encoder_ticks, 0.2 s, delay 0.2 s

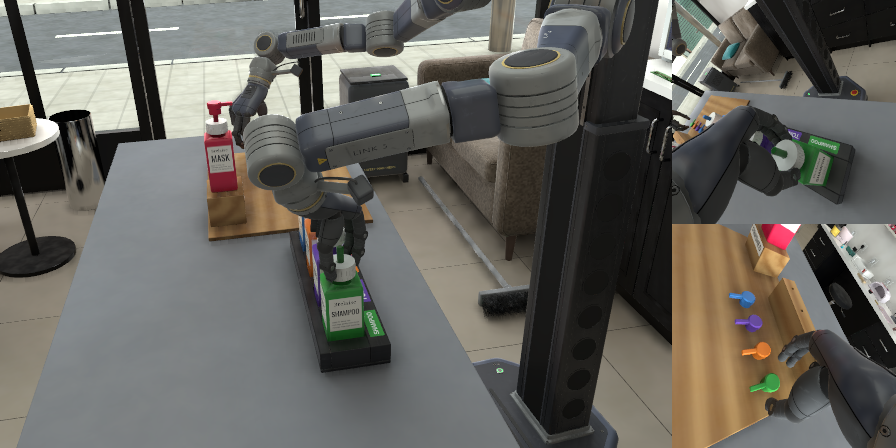R joints 69 64 -70 37 96 -74 -85, 495 -525 57, 0 0 -100, 74 68 0, 53, tips 15 13 124, 24 81 125, 6 81 125, -10 40 66, -22 39 59. L joints 42 83 -98 52 120 -101 -125, 485 278 148, 0 0 -100, 73 68 0, 35, tips 16 -21 124, 24 -71 125, 6 -71 125, -10 -43 55, -22 -42 51. Torso joints 645. Base. Camera 683 1043 627, -22 -86 -46, -96 26 -3
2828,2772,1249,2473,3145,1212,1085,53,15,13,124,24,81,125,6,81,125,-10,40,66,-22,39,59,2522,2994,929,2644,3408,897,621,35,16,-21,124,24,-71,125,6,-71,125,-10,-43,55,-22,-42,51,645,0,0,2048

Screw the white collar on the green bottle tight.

2828,2771,1249,2473,3145,1212,1084,53,15,13,124,24,80,125,6,81,125,-10,40,66,-21,39,59,2647,2980,947,2763,3441,1063,890,45,16,-15,124,24,-77,125,6,-77,126,-10,-42,56,-21,-42,51,646,0,0,2048
